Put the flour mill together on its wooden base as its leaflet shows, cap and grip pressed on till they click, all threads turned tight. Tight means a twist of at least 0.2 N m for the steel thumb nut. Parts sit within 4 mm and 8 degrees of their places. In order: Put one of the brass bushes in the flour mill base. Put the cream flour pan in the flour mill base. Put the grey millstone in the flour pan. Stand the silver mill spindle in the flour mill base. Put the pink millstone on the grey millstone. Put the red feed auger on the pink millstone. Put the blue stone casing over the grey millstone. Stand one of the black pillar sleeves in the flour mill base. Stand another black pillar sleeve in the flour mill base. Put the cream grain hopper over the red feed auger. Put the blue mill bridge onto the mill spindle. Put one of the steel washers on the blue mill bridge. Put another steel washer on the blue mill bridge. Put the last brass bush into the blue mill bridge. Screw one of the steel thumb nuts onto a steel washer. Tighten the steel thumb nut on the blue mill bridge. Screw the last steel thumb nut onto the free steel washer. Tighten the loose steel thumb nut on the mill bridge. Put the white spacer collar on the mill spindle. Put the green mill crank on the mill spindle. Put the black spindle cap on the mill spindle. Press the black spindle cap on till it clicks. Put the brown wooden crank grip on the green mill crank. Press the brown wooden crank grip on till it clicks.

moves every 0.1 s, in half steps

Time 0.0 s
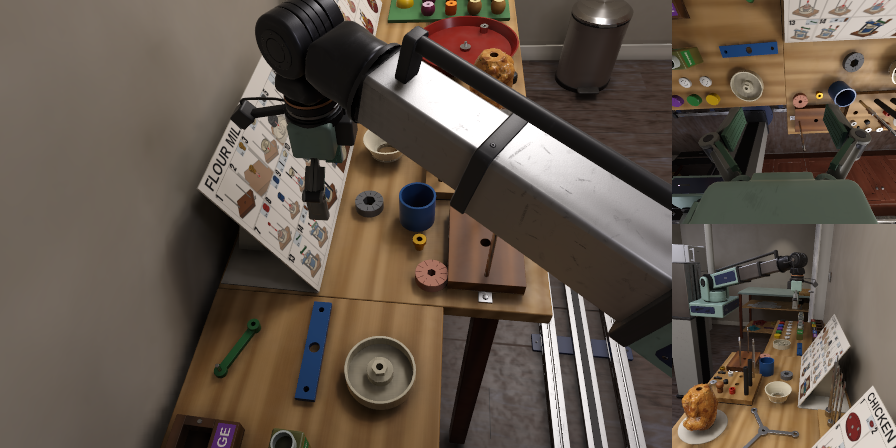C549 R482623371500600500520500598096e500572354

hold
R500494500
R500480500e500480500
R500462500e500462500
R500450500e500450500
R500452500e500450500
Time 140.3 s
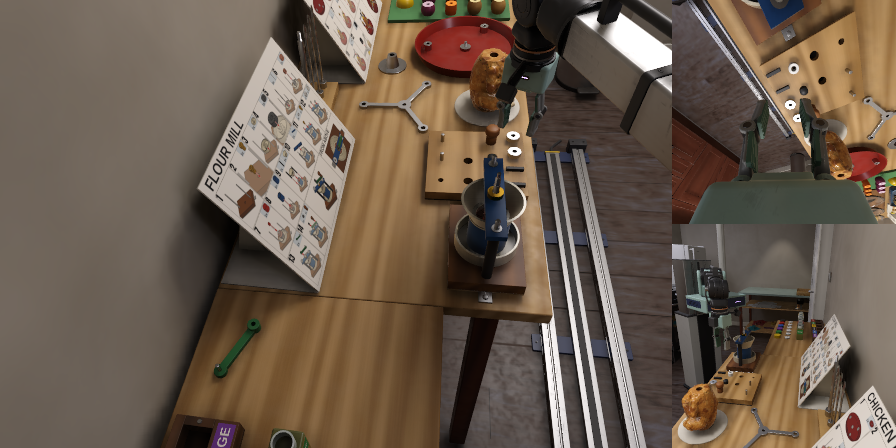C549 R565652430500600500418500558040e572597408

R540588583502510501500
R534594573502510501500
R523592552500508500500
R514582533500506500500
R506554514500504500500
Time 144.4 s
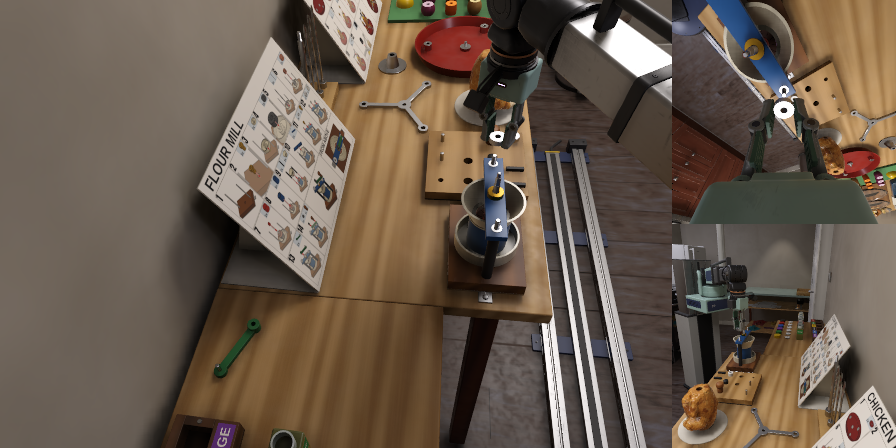C549 R550639408500600500424500565024e559585385

R499518502
R500534500
R500542500
R500536500
R500526500
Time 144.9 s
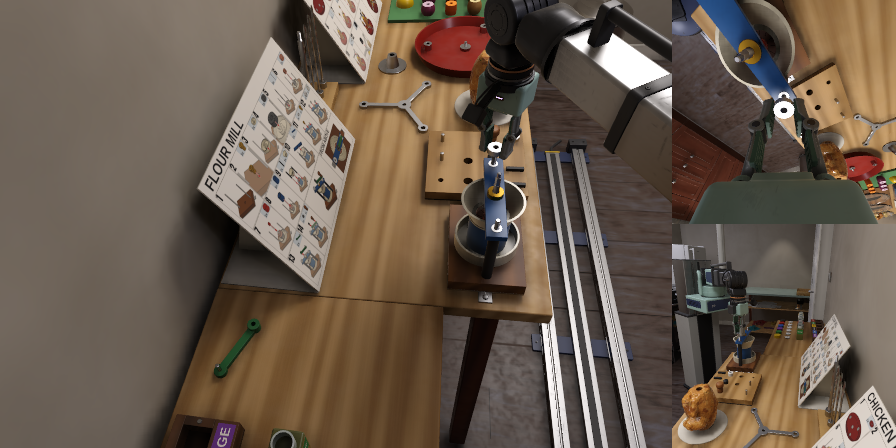C549 R550645408500600500424500565024e559589385

R500520500
R500522500
R500524500
R500518500
hold
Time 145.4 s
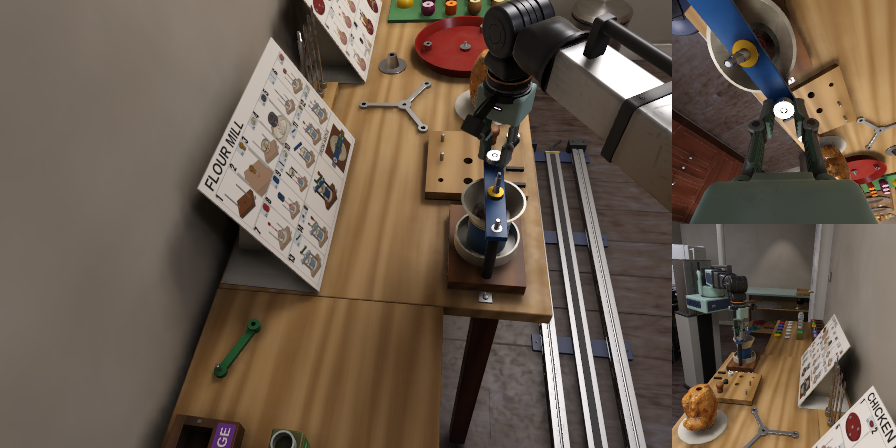C549 R550650409500600500424500565024e559593385

hold
R498502499500544500500
R498502499500586500500
R498502499500620500500
R500502500500630500500
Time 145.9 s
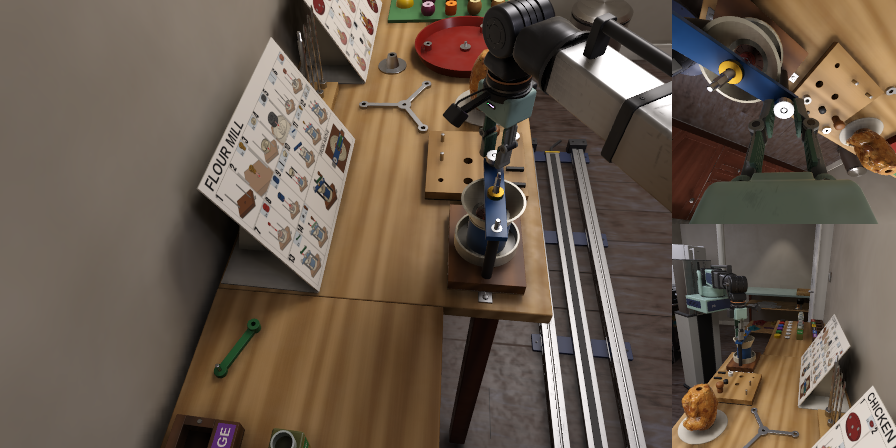C549 R550650409500600500461500592024e559594385

R500502500500634500500
R500502500500634500500
R498502499500634500500
R498502499500632500500
R498502499500632500500
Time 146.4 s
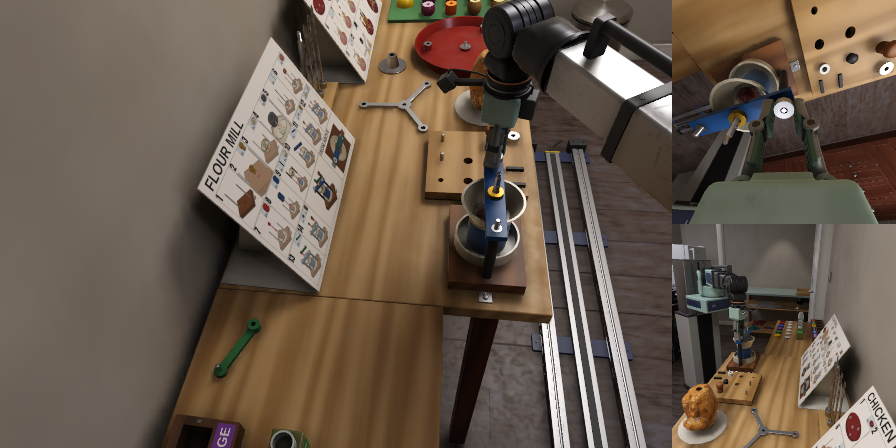C549 R550650408500600500555500584024e559594385

R500502500500632500500
R500502500499632502500
R500502500499632502500
R500502500500632500500
R498502499500632500500
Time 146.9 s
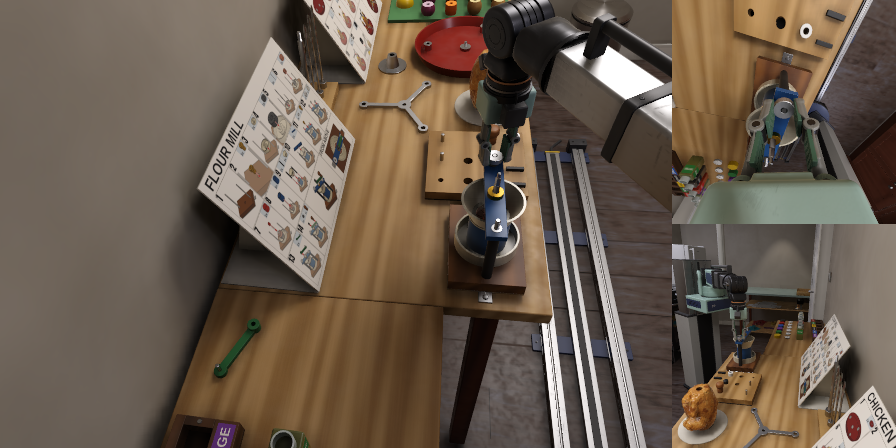C549 R550650408500600500600500503024e559594385

R498502499500632500500
R500502500500632500500
R500502500500632500500
R500502500500632500500
R500502500500632500500
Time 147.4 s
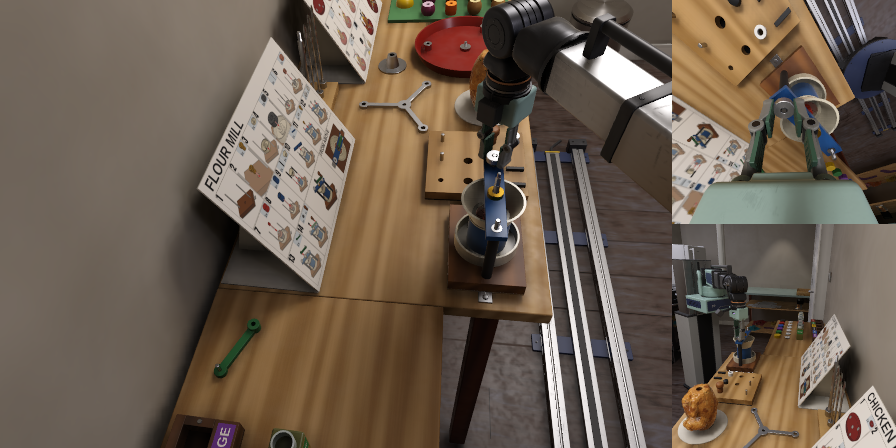C549 R550650408500600500559500419024e559594385

R500502500500632500500
R500502500500634500500
R500502500500634500500
R500502500502632501500
R500502500502632501500
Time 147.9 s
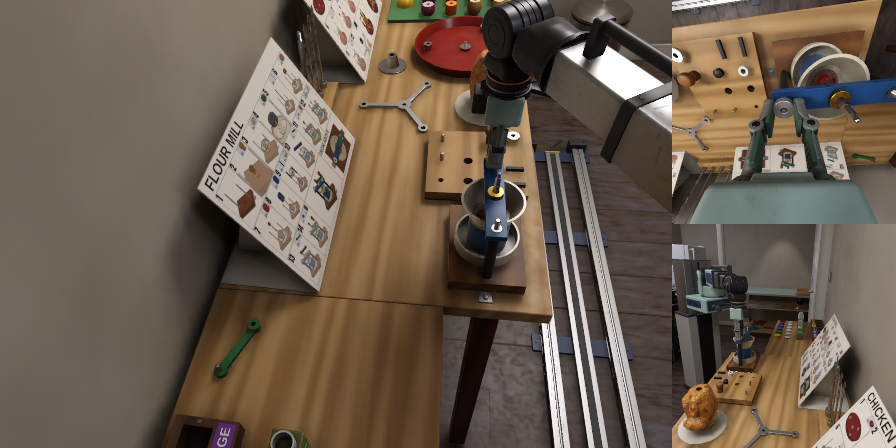C549 R550650409500600500467500406024e559594385

R500502500500632500500
R500502500500626500500
R500502500500590500500
hold
hold
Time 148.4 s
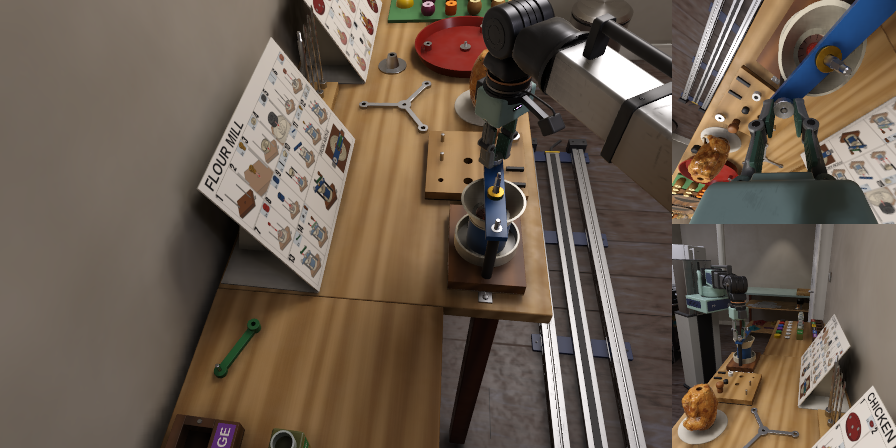C549 R550650409500600500415500448024e559594385

hold
hold
R500502500500494500510
R500504500500484500500
R500504500500444500500
R500502500500404500500
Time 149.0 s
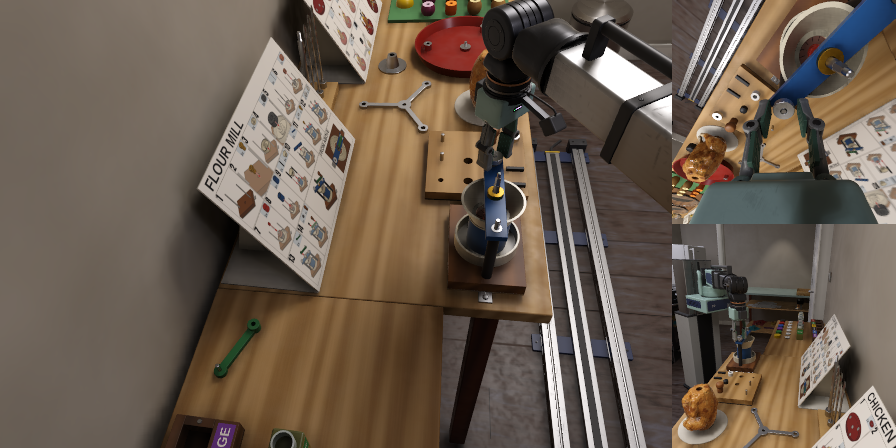C549 R550650409500600500417500444034e559594385

R500500500500374500500
R500498500500362500500
R500498500500358500500
R500500500500358500500
R500500500500358500500
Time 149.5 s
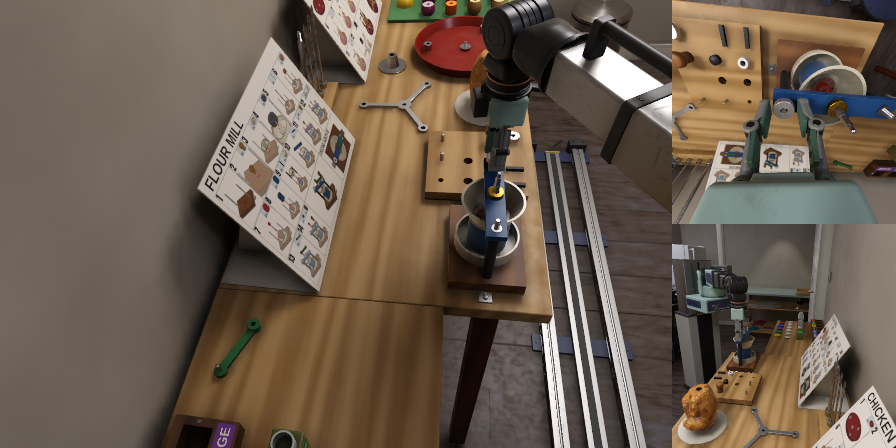C549 R550650408500600500494500400034e559594385

R500500500500358500500
R500500500500358500500
R500500500500358500500
R500500500500360500500
R500500500500360500500
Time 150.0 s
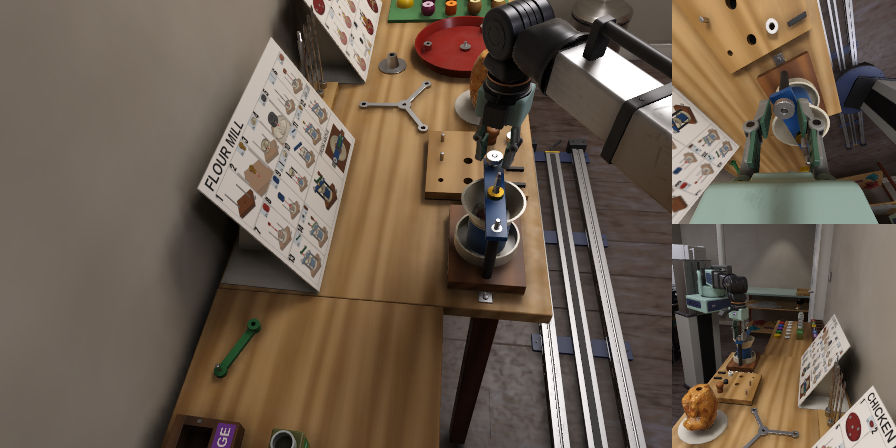C549 R550650408500600500583500445034e559594385

R500500500500358500500
R500500500500358500500
R500500500500358500500
R500500500500358500500
R500500500500358500500
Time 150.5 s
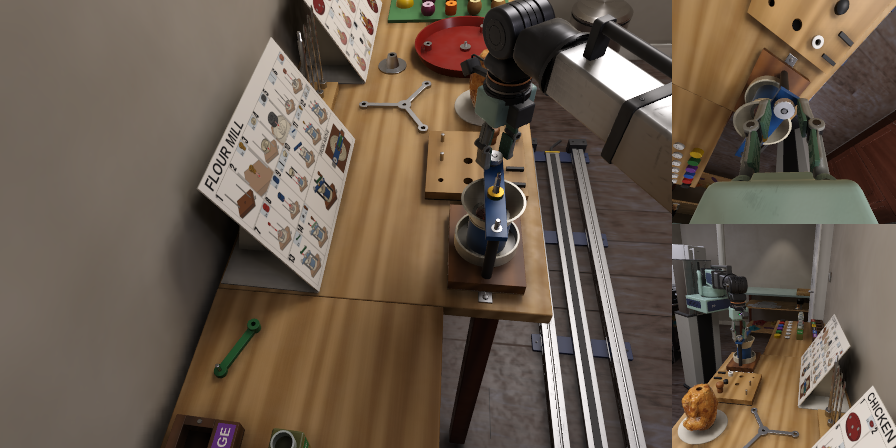C549 R550650408500600500585500552034e560594385

R500500500500358500500
R500500500501360498500
R500500500502360501500
R500500500502358501500
R500500500500358500500
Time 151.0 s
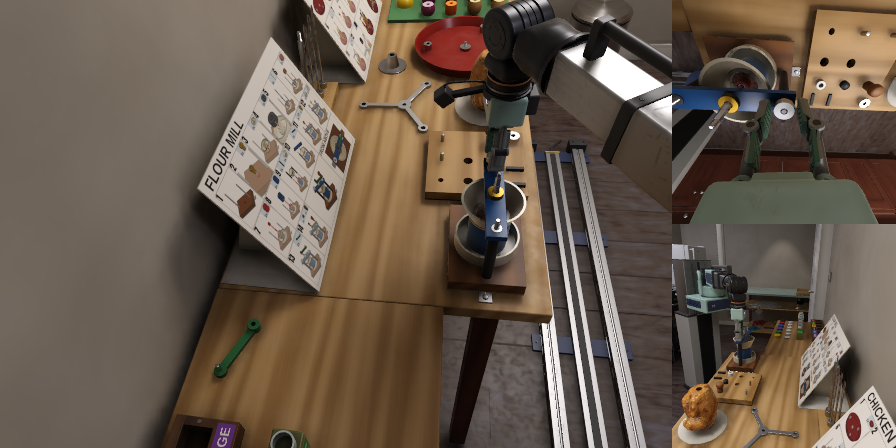C549 R550650408500600500509500600034e560594385

R500500500501358498500
R500500500501358498500
R500500500500358500500
R500500500500366500500
R500500500500404500500
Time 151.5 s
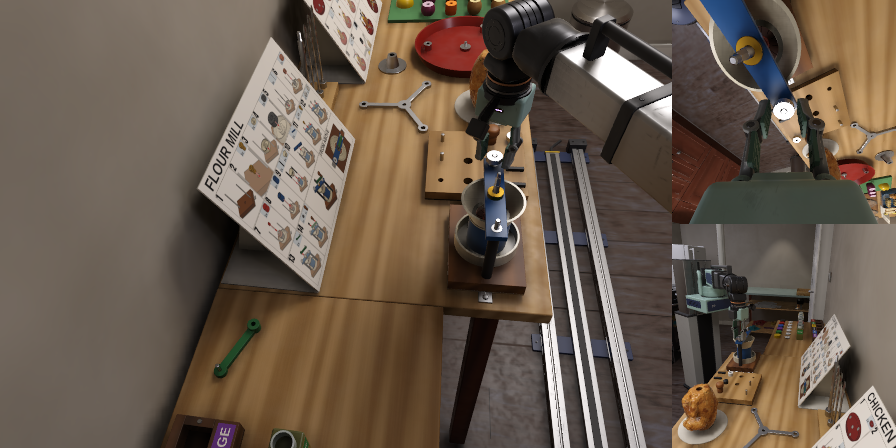C549 R550650408500600500413500550034e559594385

hold
hold
hold
hold
R500500500500504500483
R500500500500516500500
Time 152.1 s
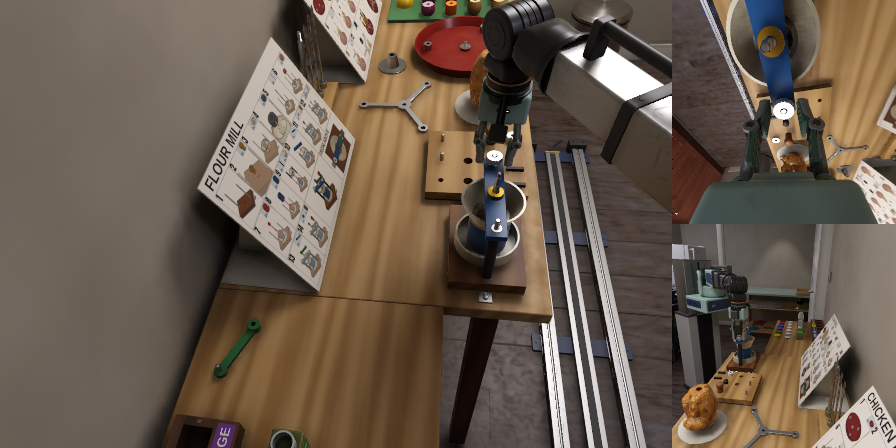C549 R550650408500600500405500530034e559594385

R500500500500554500500
R500500500500596500500
R500502500500626500500
R500502500500638500500
R500502500500642500500
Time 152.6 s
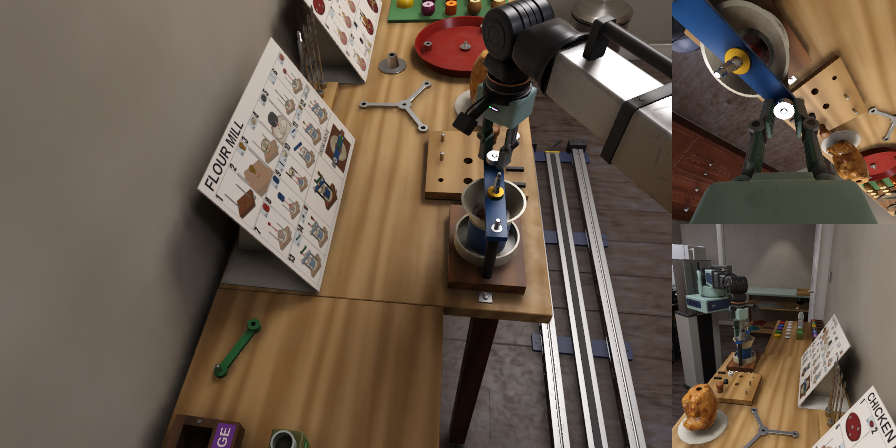C549 R550650408500600500434500575024e559594385

R500502500499642502490
R500502500499642502500
R500502500499642502500
R500502500500642500500
R500502500500642500500
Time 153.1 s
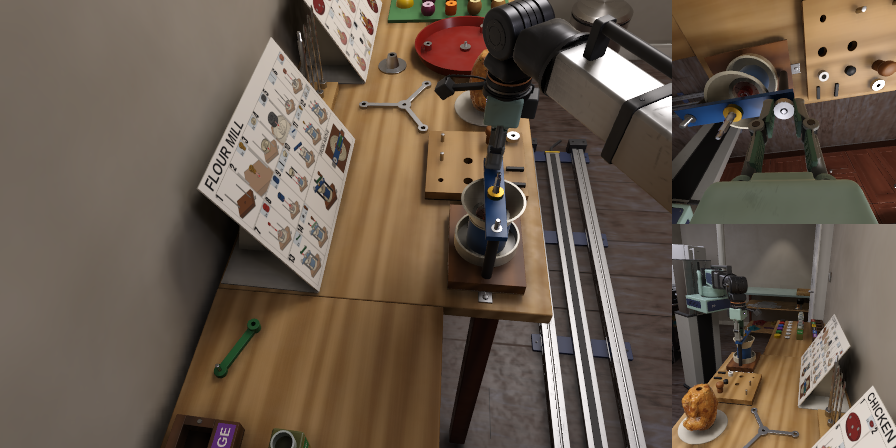C549 R550650409500600500531500595024e559594385

R500502500500642500500
R500502500500642500500
R500502500500642500500
R500502500500642500500
R500502500500642500500
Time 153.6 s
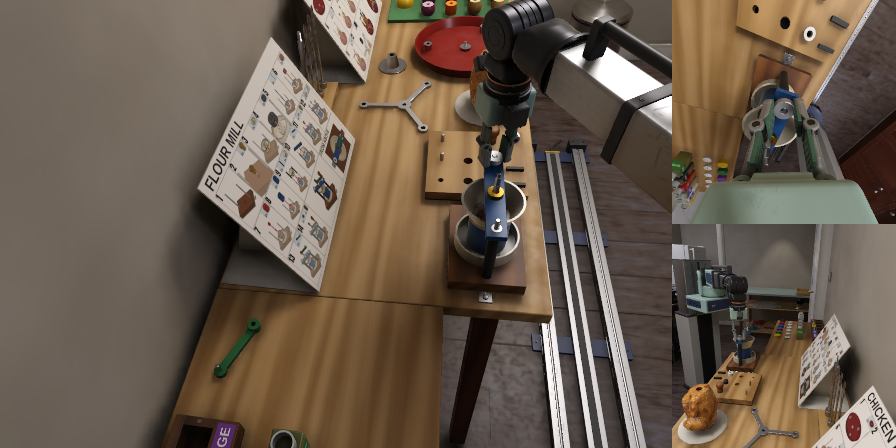C549 R550650409500600500599500511024e559594385

R500502500499642502500
R500502500499642502500
R500502500500642500500
R500502500500642500500
R500502500500642500500
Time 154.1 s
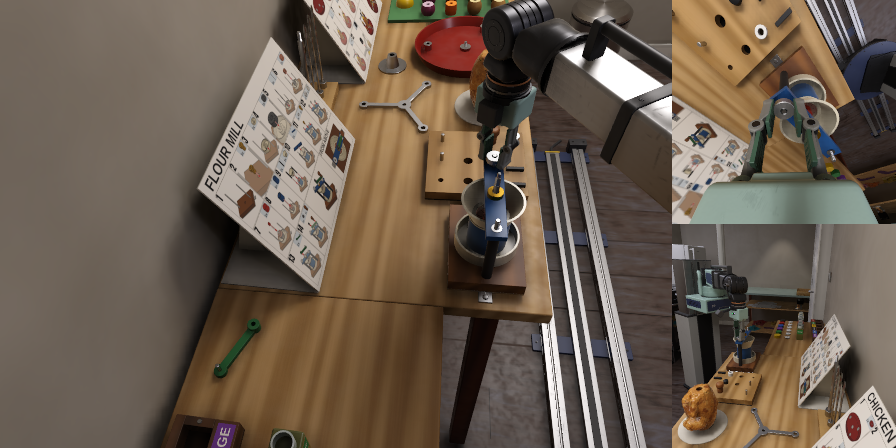C549 R550650409500600500560500420024e559594385

R500502500500642500500
R500502500500640500500
R500502500500640500500
R500502500502642501500
R500502500502642501500
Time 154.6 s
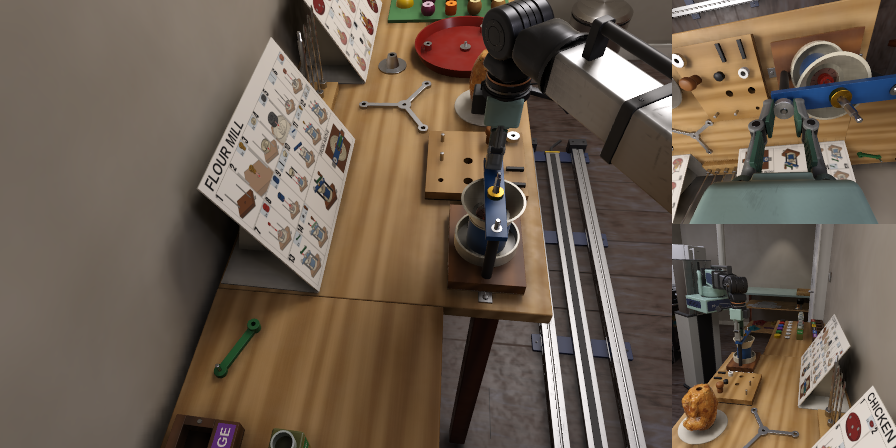C549 R550650408500600500462500408024e559594385

R500502500500634500500
R500502500500596500500
R500500500500552500500
hold
hold
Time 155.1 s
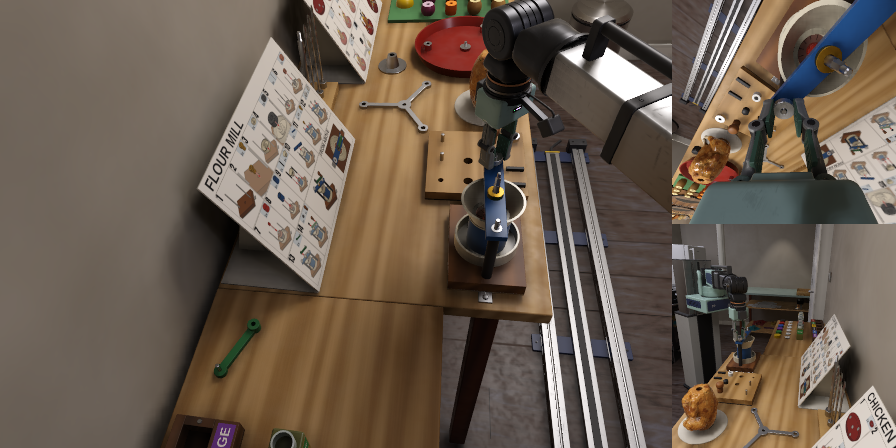C549 R550650408500600500414500448024e559594385

hold
R500500500500494500510
R500500500500484500500
R500500500500446500500
R500500500500404500500
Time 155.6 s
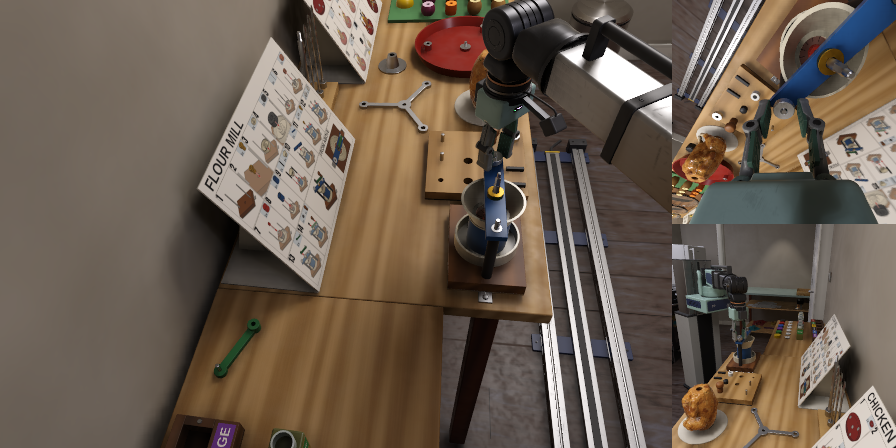C549 R550650408500600500420500440034e559594385

R500500500500374500500
R499500502500362500500
R499500502500360500500
R500500500500358500500
R500500500500358500500
